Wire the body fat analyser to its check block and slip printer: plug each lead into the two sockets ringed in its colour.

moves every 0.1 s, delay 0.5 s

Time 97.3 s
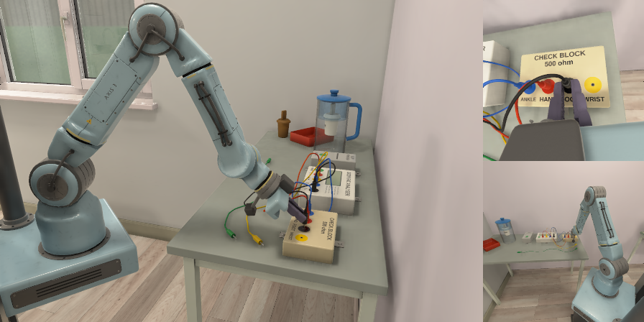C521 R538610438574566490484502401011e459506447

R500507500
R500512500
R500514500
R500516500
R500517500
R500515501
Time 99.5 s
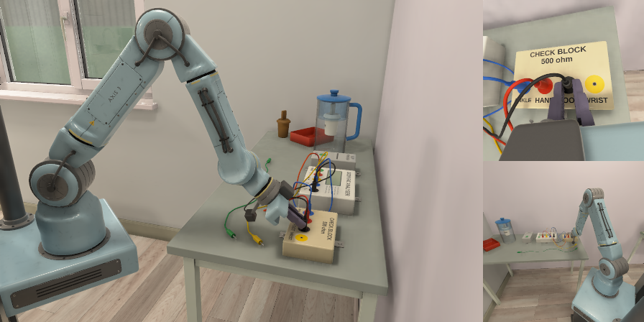C521 R538613438575566489484502401021e461508447

R486488502498498502500
R475479504496497502500
R468473506495495503500
R467472506494494505500
R471477505492492506500
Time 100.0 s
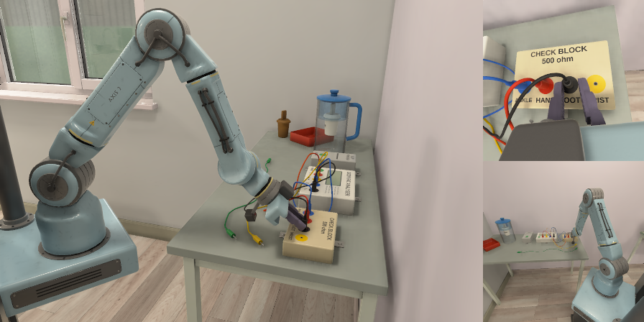C521 R538613439575566490484502401021e460507447

R482488504491490507500
R491496501489489507500
R494500500488488508500
R495502501488488509500
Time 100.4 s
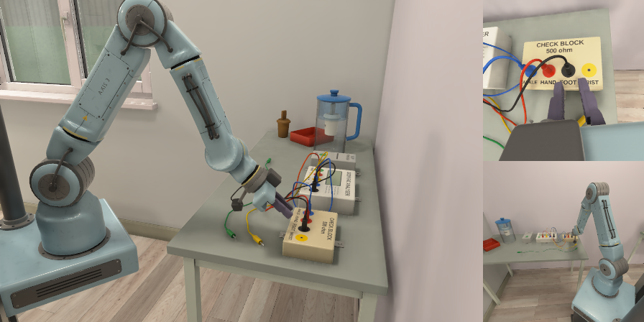C521 R526603440573568490491495401021e445497450

R496502500488488508500
R496502501488488508500
R495502500488488508500
R496502500488488508500
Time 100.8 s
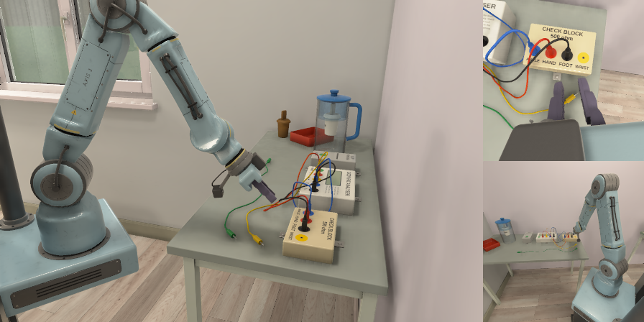C521 R519598442567574490507480402021e438494453

R496501500488488508500
R496501500488488508500
R496502500488488509500
R496502499488488509500
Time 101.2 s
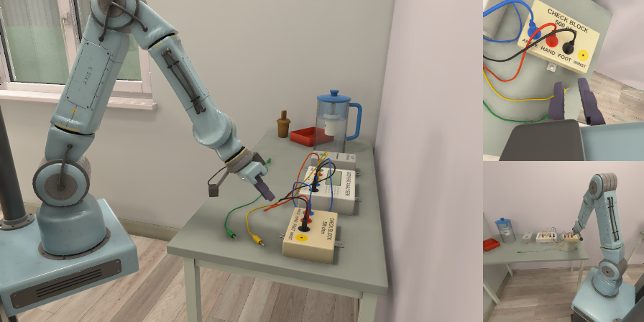C521 R517599442559580488529465411021e437494458

R496501500488488508500
R495501500488488508500
R495501500488488508500
R496501499488488508500
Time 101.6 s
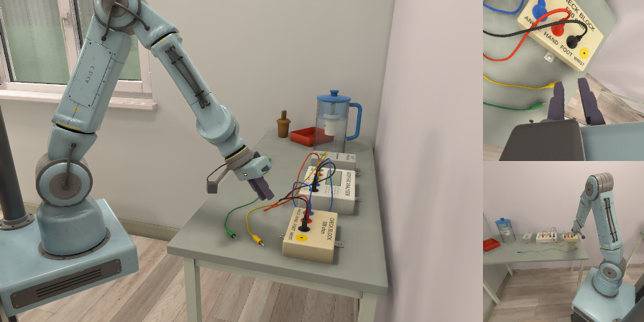C521 R515600442552584483549454426021e437495464

R496501499488488508500
R496501499488488508500
R496501500488488508500
R496501500488488508500
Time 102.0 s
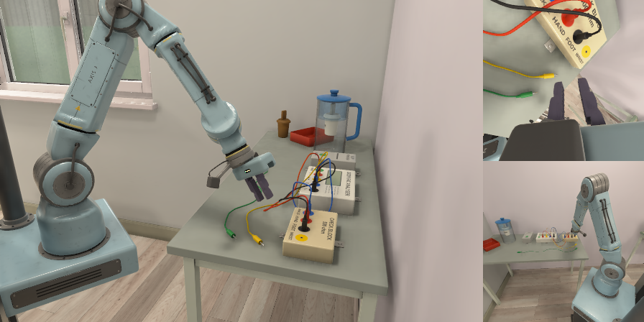C521 R513600442545586476568450446021e436496469

R496501500488488508500
R496501499488488508500
R497501499488488508500
R496501500488488509500
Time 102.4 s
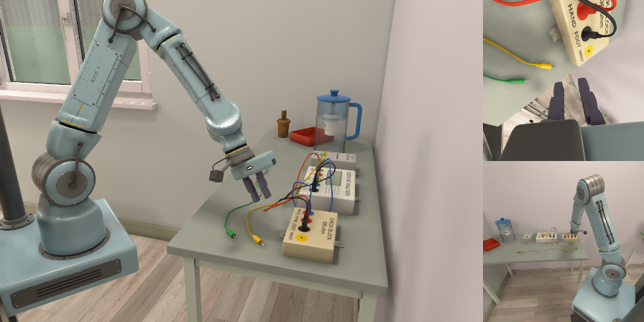C521 R511601441539586468582451469021e437498474

R496500500488488508500
R496500499488488508500e499508518
R496501499488488508500e499509519
R497503500488488508500e500509517
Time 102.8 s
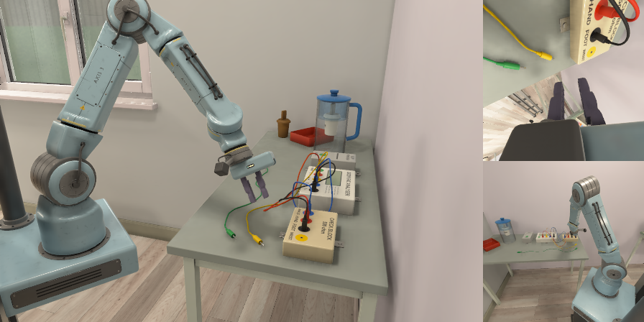C521 R509601441536584460591459494021e437500480

R496509500488487508500
R495516501488488508500
R494521501488489508500
R494523501489489507500
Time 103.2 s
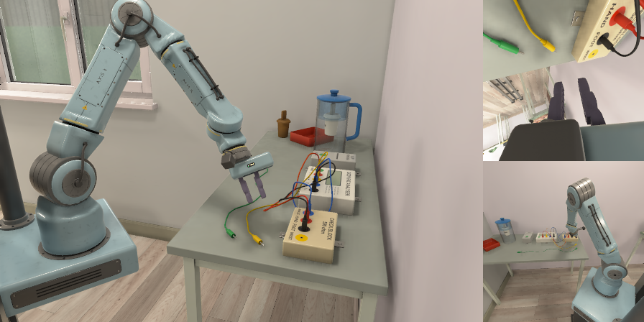C521 R507601441534580451594472518021e436503487

R495519500492492505500
R497512500495495503500
R498506500
R499502500500499501500
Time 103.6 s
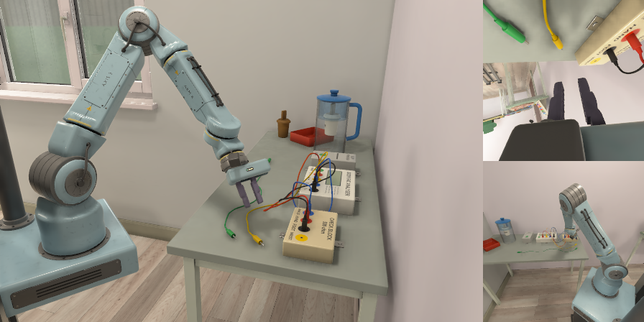C521 R505607441534574442590491542021e438510498

hold
hold
hold
R503504498
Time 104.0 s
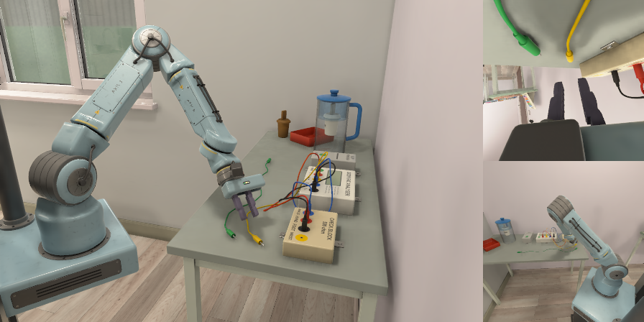C521 R504613441536570439587500550021e440519507

R505509496
R508515493500501500500
R510520491
R509520493
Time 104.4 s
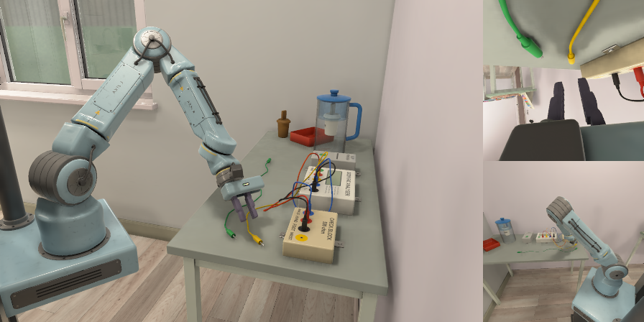C521 R503613441536571439586500550021e440518507

R506516496
R503511498
R501507498
hold
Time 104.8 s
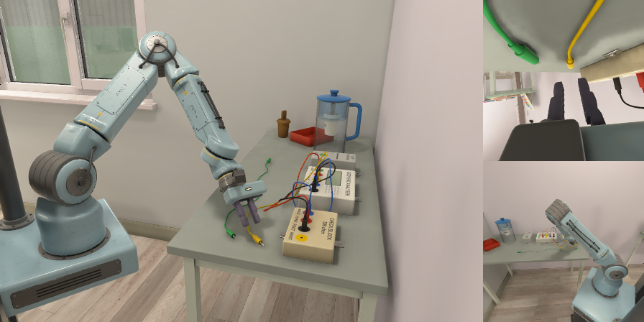C521 R506618438535571439587500550021e447525508

R500500500
R501501500500500500479
hold
R500500500
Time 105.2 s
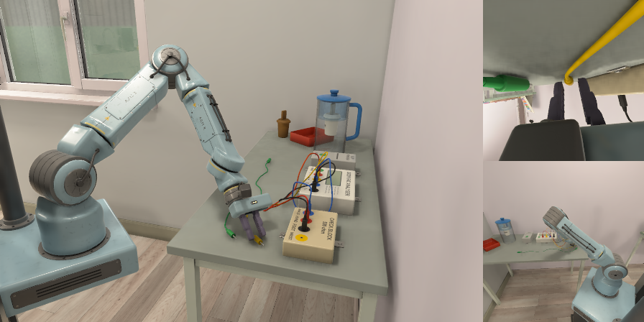C521 R508625436535571439587500550021e451531511

hold
hold
hold
hold
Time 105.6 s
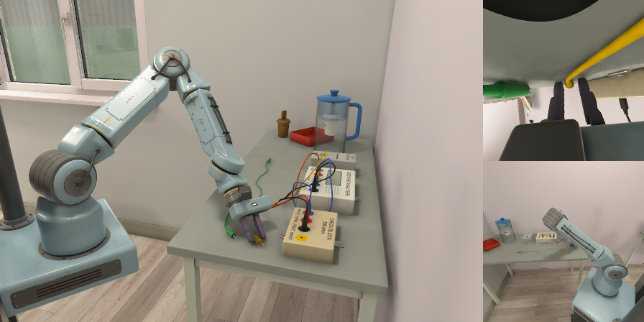C521 R508625436535571439587500549014e451531511

hold
R500494500501502499500
R500485500503504497500
R500474500507507496500
R500467500509510494500
R501469499511511493500
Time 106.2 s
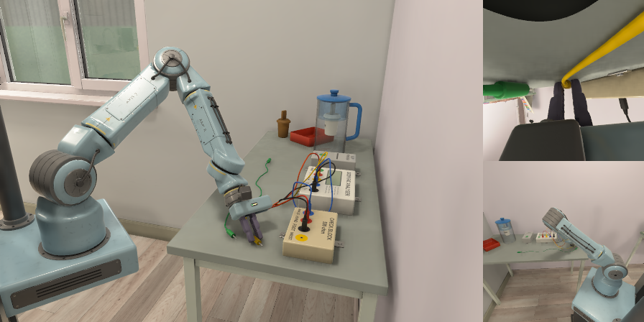C521 R508625436535571439587500550011e451531511

R502477499512512493500
R504487497512513493500
R505493498512513492500
R505496498512513492500
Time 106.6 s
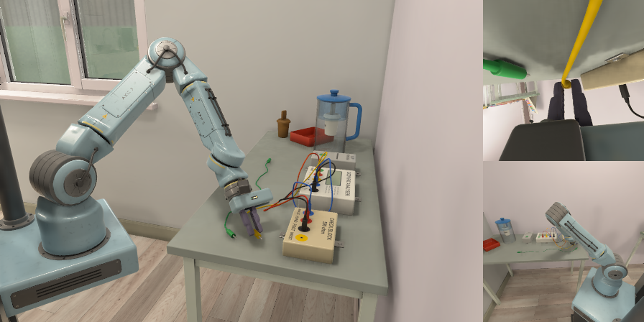C521 R508615436534574442591490540011e447517500

R504496498512512492500
R505496497512512492500
R505496498512512493500
R505496498512512493500
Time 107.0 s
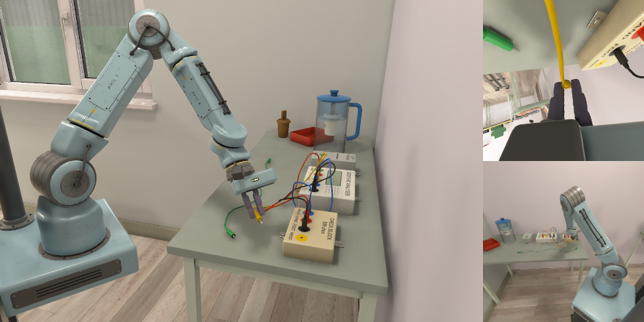C521 R510608436532580449595476521011e444506486

R505496498512512492500
R505496497512512492500
R505496497513513492500
R505496498513513492500
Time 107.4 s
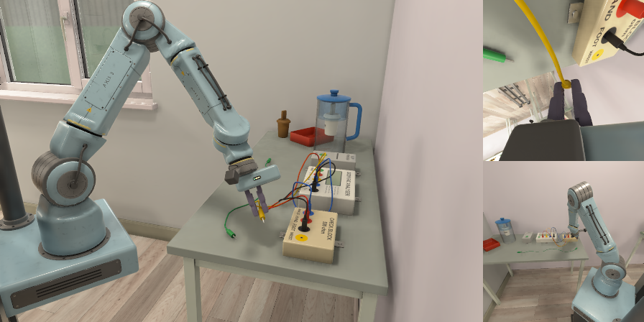C521 R512606435533585458593463498011e444502476

R505496498512512493500
R506495498512512493500
R506495497512512492500
R505495497512513492500
